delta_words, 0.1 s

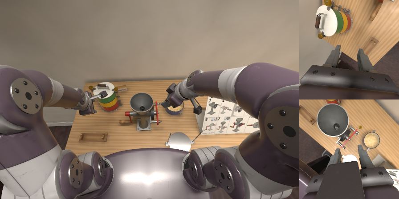R 83 497 337, -31 89 33, 58 -10 81, 50. L -288 565 344, -13 90 41, 23 43 -87, 48. Base. Head -3 56. Camera 865, 0 83 56, 100 0 0

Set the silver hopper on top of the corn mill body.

done
